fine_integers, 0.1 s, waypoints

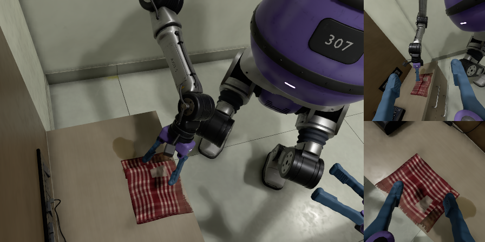R 467 -256 495, 49 -13 -86, -25 -97 0, 81. L 422 94 704, -34 -93 -12, -89 36 -28, 100. Camera 803 -148 1209, -58 -14 -80, -42 89 15
46693,-25649,49482,29391,-3802,8073,8099,42184,9418,70350,8231,-16291,10989,10000

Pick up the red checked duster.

47690,-25995,45127,29450,-3645,8129,8099,42187,9429,70345,8232,-16289,10989,10000
